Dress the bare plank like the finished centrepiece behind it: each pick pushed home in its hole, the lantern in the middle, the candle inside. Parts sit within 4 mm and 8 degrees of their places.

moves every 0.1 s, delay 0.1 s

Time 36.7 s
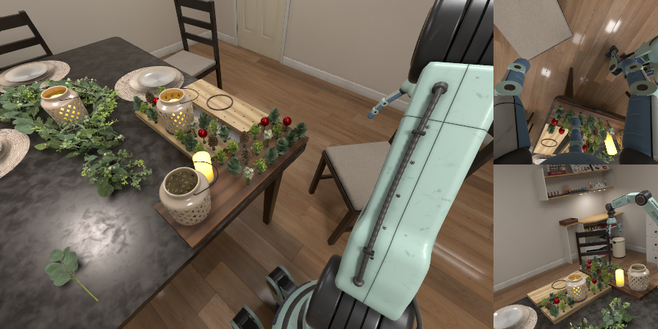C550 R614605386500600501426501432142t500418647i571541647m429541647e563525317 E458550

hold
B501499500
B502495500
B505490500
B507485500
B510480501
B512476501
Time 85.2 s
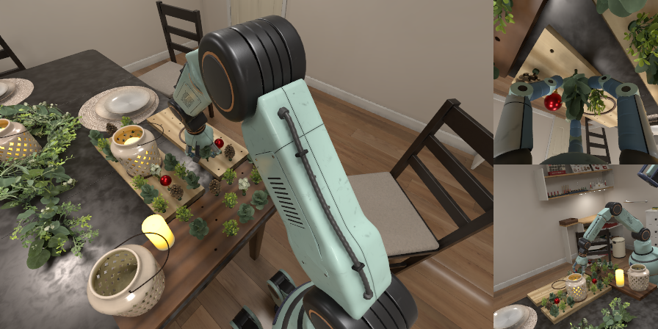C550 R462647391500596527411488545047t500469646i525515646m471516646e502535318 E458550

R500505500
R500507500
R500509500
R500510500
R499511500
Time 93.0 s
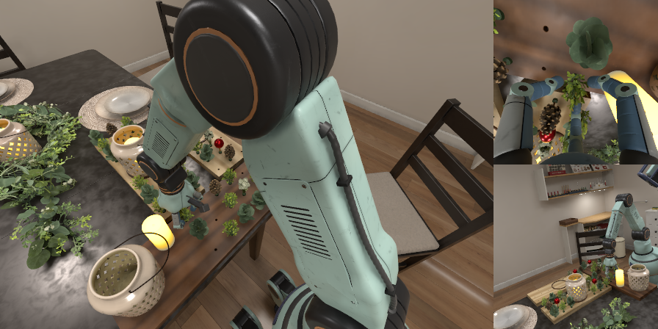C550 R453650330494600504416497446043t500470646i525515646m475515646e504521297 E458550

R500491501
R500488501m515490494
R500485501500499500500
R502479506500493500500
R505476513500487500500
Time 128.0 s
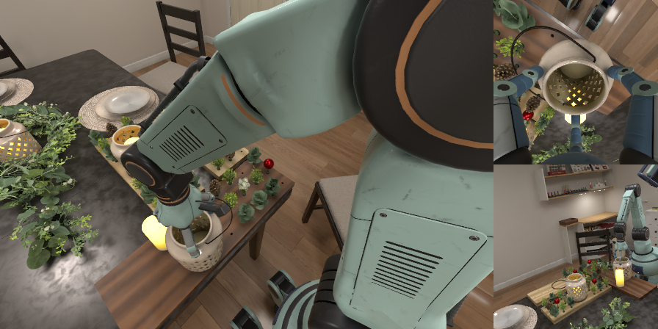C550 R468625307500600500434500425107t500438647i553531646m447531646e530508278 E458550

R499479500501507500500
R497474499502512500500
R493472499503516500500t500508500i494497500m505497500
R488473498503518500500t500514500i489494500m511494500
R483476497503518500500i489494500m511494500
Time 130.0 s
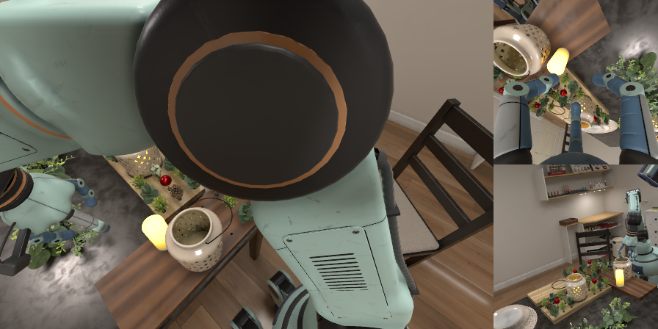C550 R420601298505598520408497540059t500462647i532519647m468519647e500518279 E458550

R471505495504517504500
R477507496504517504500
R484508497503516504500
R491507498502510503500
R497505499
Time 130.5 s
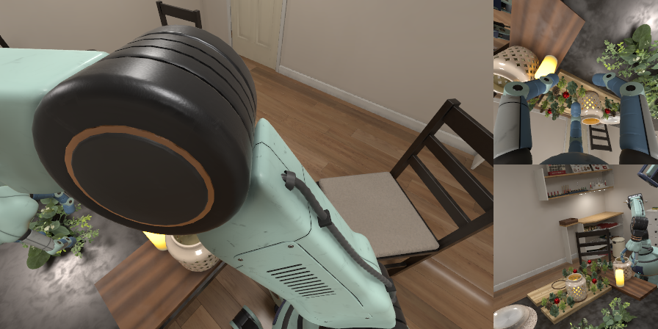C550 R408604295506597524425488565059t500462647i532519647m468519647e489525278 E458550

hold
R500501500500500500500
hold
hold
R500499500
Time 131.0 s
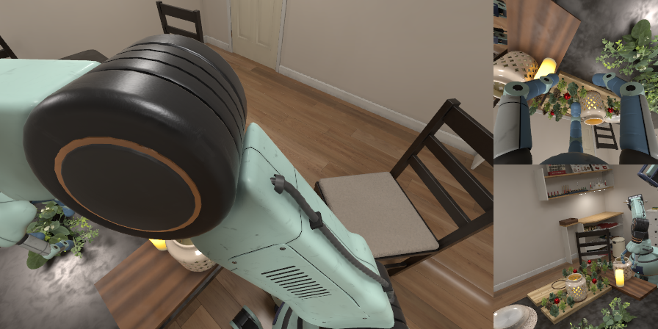C550 R408605295505597525426487566059t500462647i532519647m468519647e489525278 E458550

R500494500e500495500
R500486500e500487500
R500479501e500480499
R500475501e500477500
R500475500e500477500
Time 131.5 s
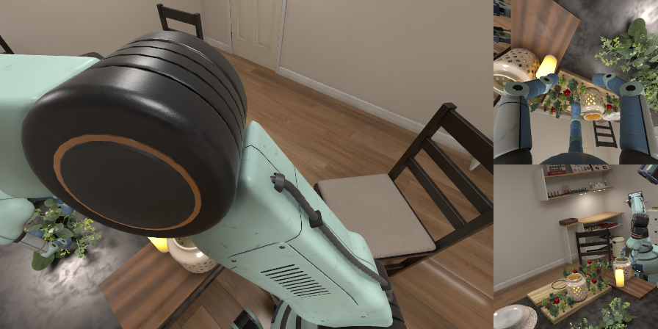C550 R407603296505597525426487566059t500462647i532519647m468519647e489525278 E458550

R500478500e500478500
R500486500e498479500
hold
hold
hold
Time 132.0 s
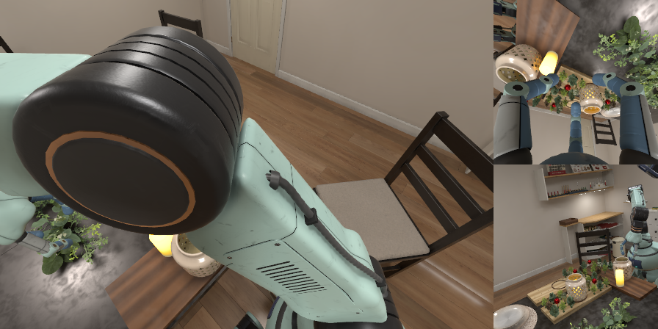C550 R407605296506597525426488566059t500462647i532519647m468519647e488524278 E458550

R501498499
hold
E498500
E485500
E461499
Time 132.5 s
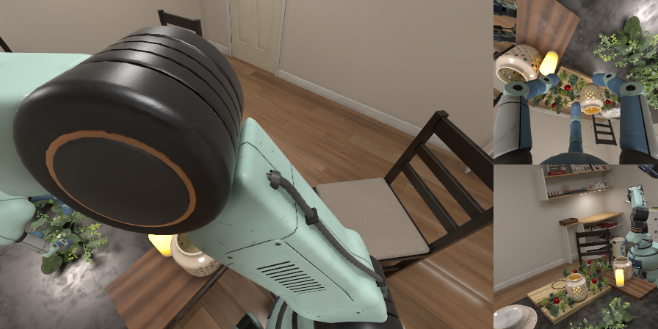C550 R406605294505597525425487565059t500462647i532519647m468519647e487524278 E457550

E429498
E398497
E372497
E354497
E347497
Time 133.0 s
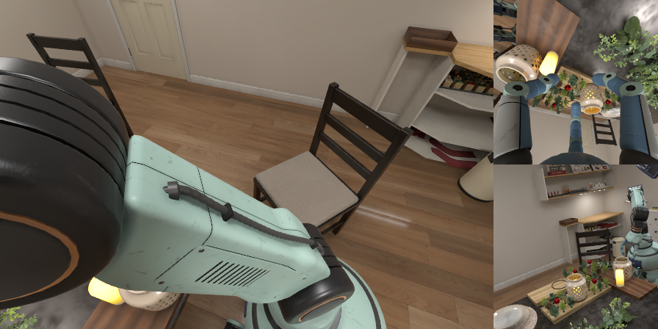C549 R388605236491597524402487517059t500462647i532519647m468519647e466524263 E426549

E349496
E362497
E384497
E413498
E447499
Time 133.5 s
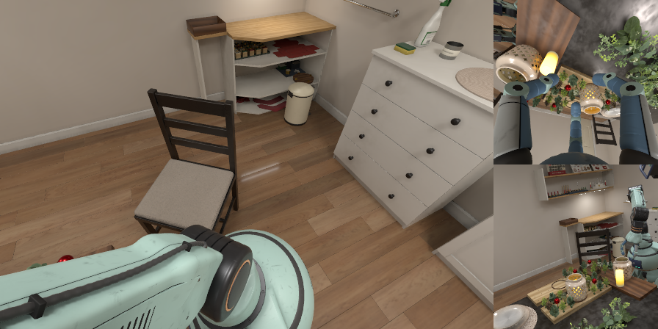C548 R413605159478597512415487449059t500462647i532519647m468519647e454525231 E385548

hold
hold
hold
hold
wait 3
B498500501
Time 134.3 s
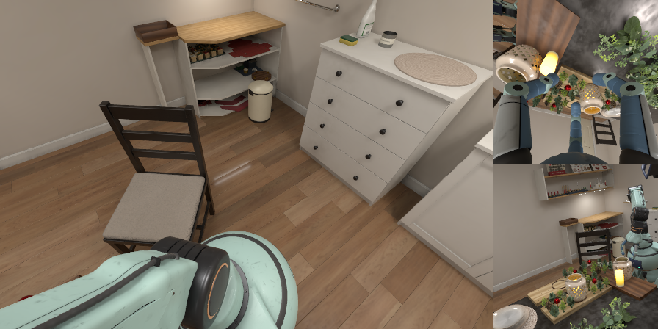C548 R420605151477597510420487441059t500462647i532519647m468519647e454525227 E380548

B494499504
B490498508
B486497511
B482496514
B477495517
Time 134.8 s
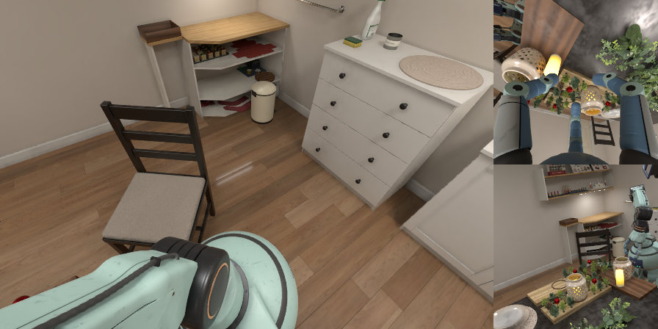C548 R420605151477597510420487441059t500462647i532519647m468519647e454525227 E380548

B473493521
B470492523
B466492526
B463491529
B459490532
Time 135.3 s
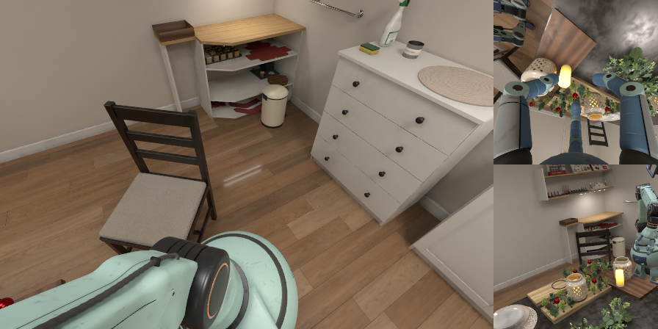C548 R420605151477597511420487441059t500462647i532519647m468519647e454525227 E380548

B455489535
B452488537
B449487540
B446486542
B443485544
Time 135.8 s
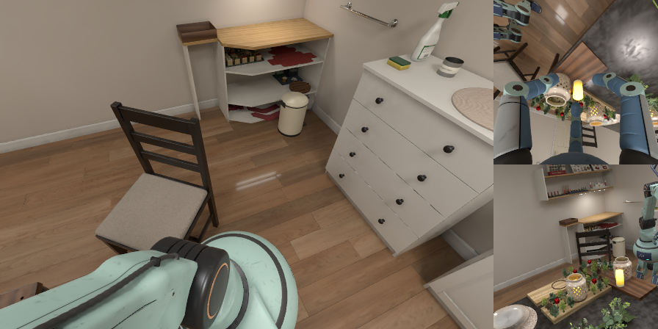C548 R420605151477597511420487441059t500462647i532519647m468519647e454525227 E380548

B441484545
B439484547
B438484549
B436483551
B433482552
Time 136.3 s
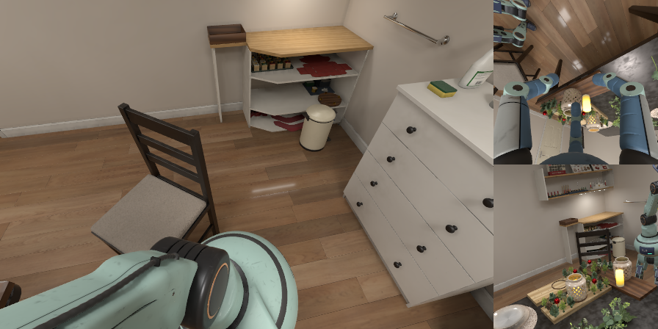C548 R420605151477597511420487441059t500462647i532519647m468519647e454525227 E380548

B431481554
B430481555
B429481555
B428481555
B428480556
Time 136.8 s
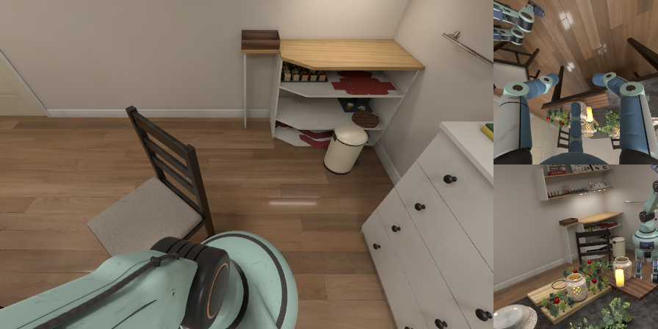C548 R420605151477597511420487441059t500462647i532519647m468519647e454525227 E380548

B427480557
B427480557
B428480556
B429481555
B430481555
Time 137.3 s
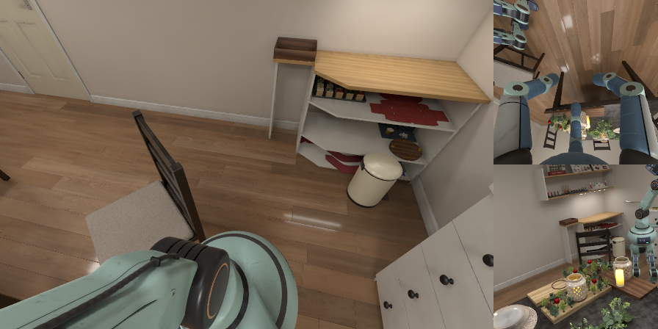C548 R420605151477597511420487441059t500462647i532519647m468519647e454525227 E380548

B429481556
B431481554
B433482552
B434483551
B436483550
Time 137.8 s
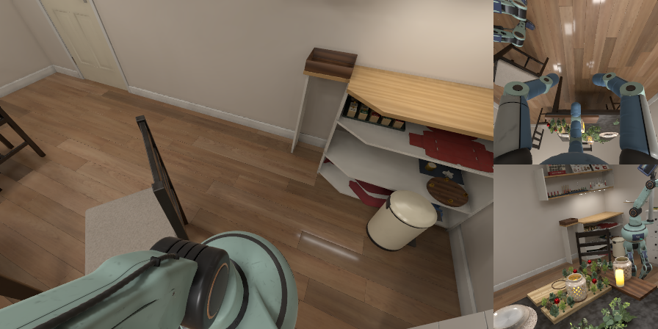C548 R420605151477597511420487441059t500462647i532519647m468519647e454525227 E380548

B437483549
B439484547
B443485544
B446486542
B448487541
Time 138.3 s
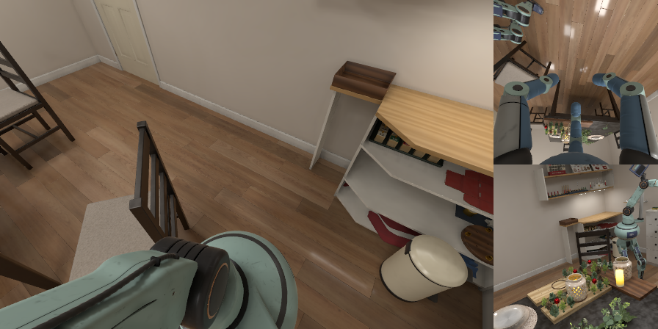C548 R420605151477597511420487441059t500462647i532519647m468519647e454525227 E380548

B451488539
B453488536
B457489533
B461490531
B464491528
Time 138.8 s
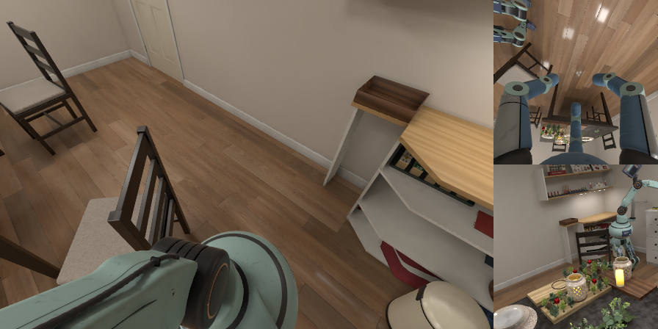C548 R420605151477597510420487441059t500462647i532519647m468519647e454525227 E380548

B468493525
B472494521
B476494518
B480495515
B484497513
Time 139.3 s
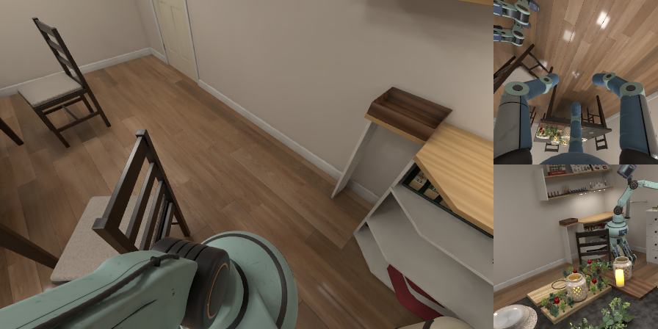C548 R420605151477597510420487441059t500462647i532519647m468519647e454525227 E380548

B488498509
B493498506
B497499503
B498498501
B495495500
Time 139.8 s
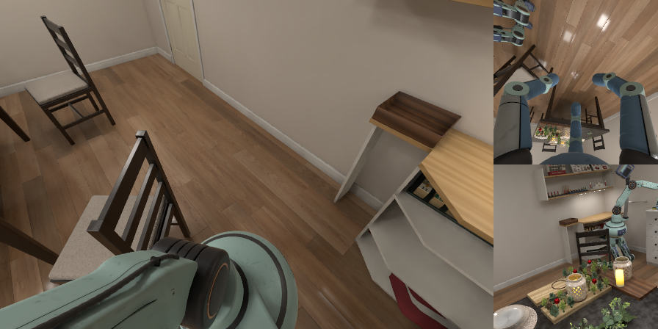C548 R420605151477597510420487441059t500462647i532519647m468519647e454525227 E380548

B490491500
B485488500
B481484500
B477480500
B473476500
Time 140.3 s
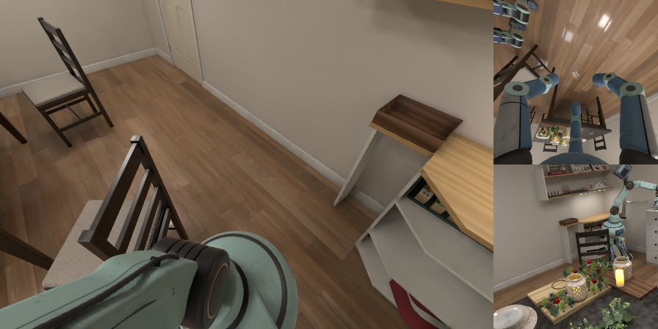C548 R420605151477597511420487441059t500462647i532519647m468519647e454525227 E380548

B470473500
B467471500
B465468500
B462466500
B460465500
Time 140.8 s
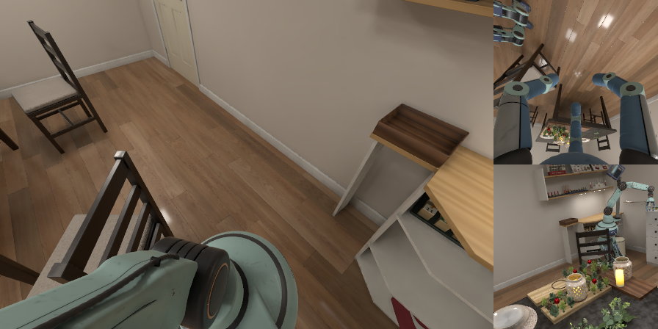C548 R420605151477597511420487441059t500462647i532519647m468519647e454525227 E380548

B458463501
B458462501
B457462500
B458463500
B458462500
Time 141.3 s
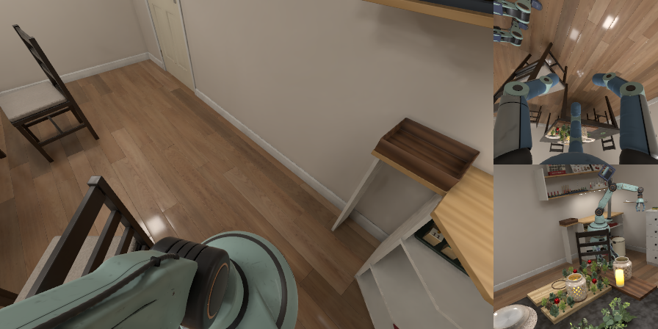C548 R420605151477597510420487441059t500462647i532519647m468519647e454525227 E380548

B459463500
B460465500
B462466501
B464468501
B466470500
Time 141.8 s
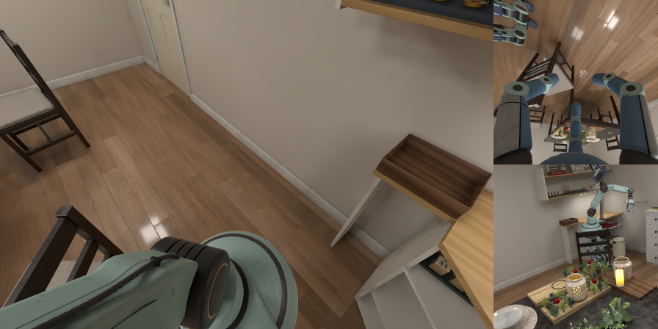C548 R420605151477597510420487441059t500462647i532519647m468519647e454525227 E380548

B469473500
B473476500
B476479500
B480482500
B485486500
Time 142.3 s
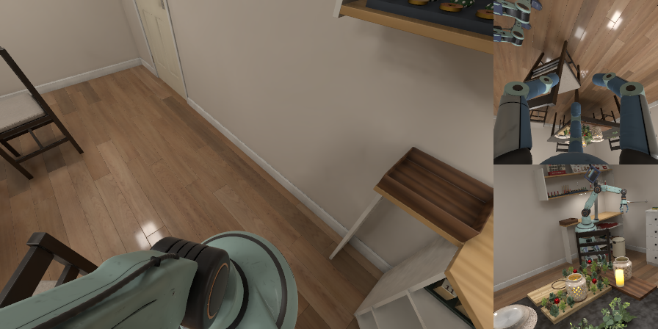C548 R420605151477597510420487441059t500462647i532519647m468519647e454525227 E380548

B489490500
B493494500
hold
B500499500
B500497500
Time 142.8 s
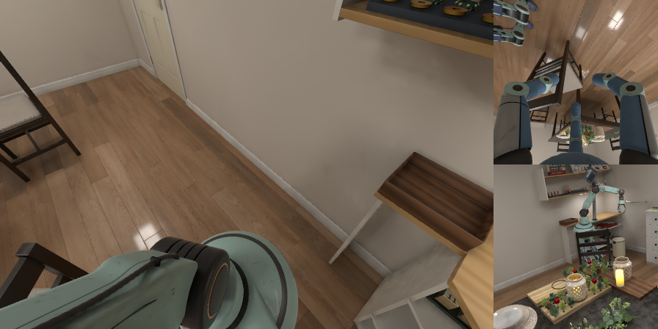C548 R420605151477597510420487441059t500462647i532519647m468519647e454525227 E380548

B500493500
B499490500
B498488500
B498486500
B498483500
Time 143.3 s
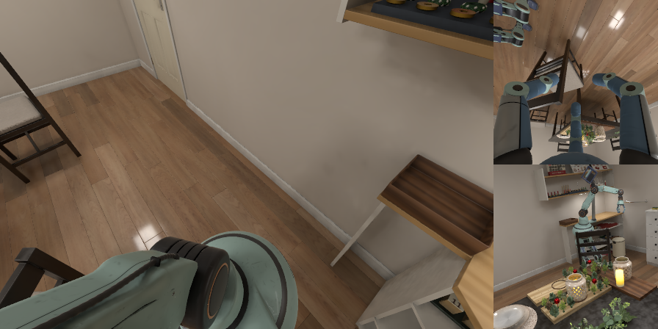C548 R420605151477597510420487441059t500462647i532519647m468519647e454525227 E380548

B498481500
B498479500
B498476500
B497474500
B497473500
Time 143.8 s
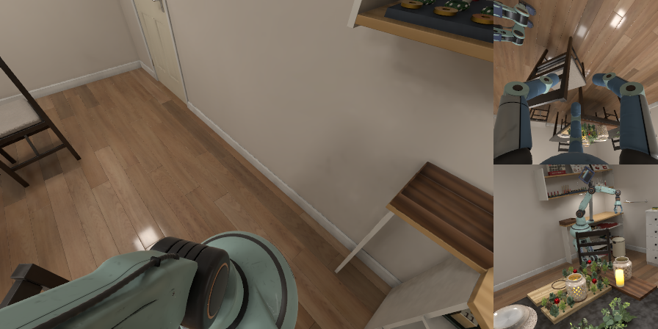C548 R420605151477597510420487441059t500462647i532519647m468519647e454525227 E380548

B497471500
B497469500
B497468501
B497466501
B496465500
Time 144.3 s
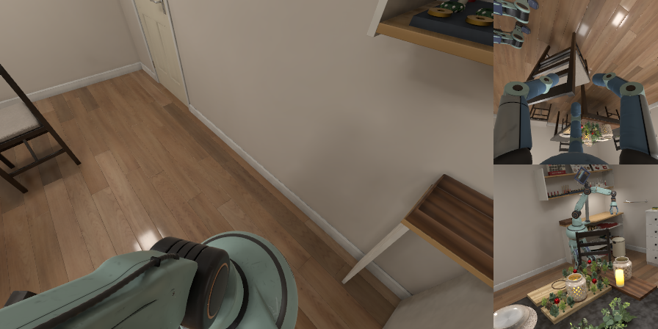C548 R420605151477597510420487441059t500462647i532519647m468519647e454525227 E380548

B496464500
B496462500
B496462500
B496462500
B496460500
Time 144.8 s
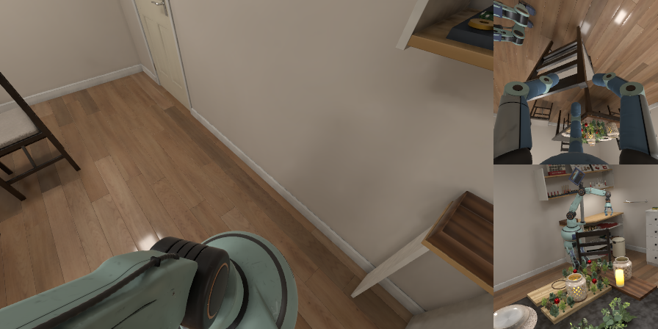C548 R420605151477597510420487441059t500462647i532519647m468519647e454525227 E380548

R500500500 B496460500
B496461500
B496461500
B496461500
B496461500
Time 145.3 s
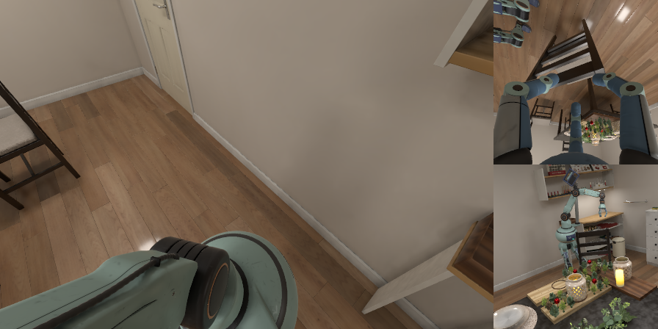C548 R420605151477597510420487441059t500462647i532519647m468519647e454525227 E380548

B496461500
B496462500
B496463500
B496464501
B496465501
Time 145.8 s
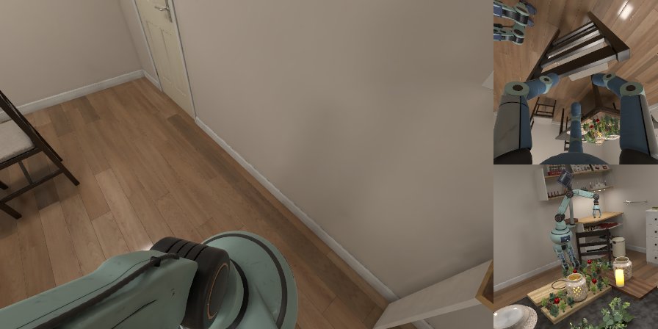C548 R420605151477597510420487441059t500462647i532519647m468519647e454525227 E380548

B497467500
B497468500
B497469500
B497471500
B497473500
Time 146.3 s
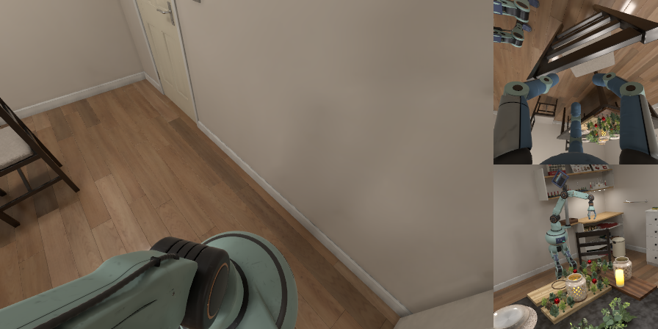C548 R420605151477597510420487441059t500462647i532519647m468519647e454525227 E380548

B497475500
B498478500
B498480500
B498482500
B498484500
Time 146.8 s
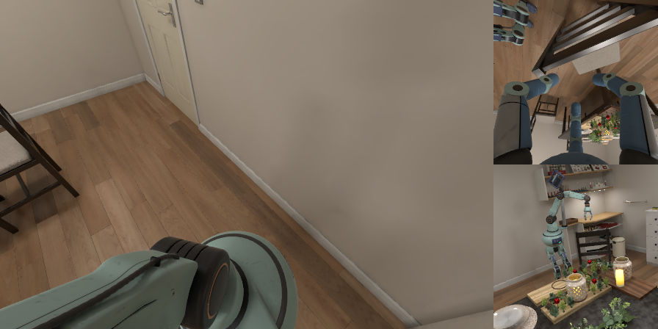C548 R420605151477597510420487441059t500462647i532519647m468519647e454525227 E380548

B499486500
B499488500
B499491500
B499494500
hold
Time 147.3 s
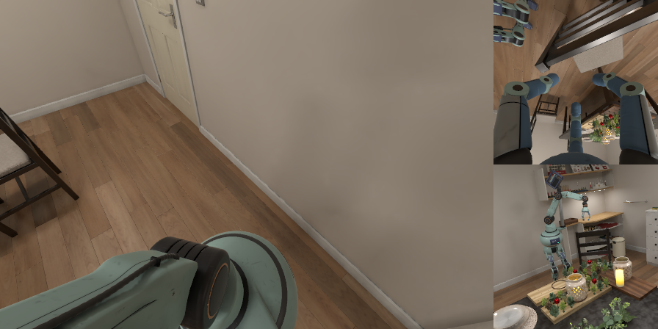C548 R420605151477597510420487441059t500462647i532519647m468519647e454525227 E380548

hold
hold
E504500
E519500
E543500
